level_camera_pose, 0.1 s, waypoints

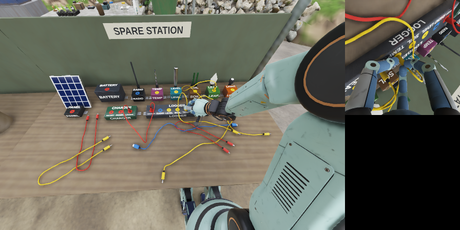R 91 517 427, -51 64 57, -47 -77 43, 10, tips 0 -18 147, 8 7 144, -8 6 144. Base. Head -3 54. Camera 582, 0 81 58, 100 0 0
R523629357449564557453423543010t500500500i500500500m500500500 B500500500 E500500

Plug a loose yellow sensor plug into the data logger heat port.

R524633357449564557453424544000i489494494m510495494 E500499
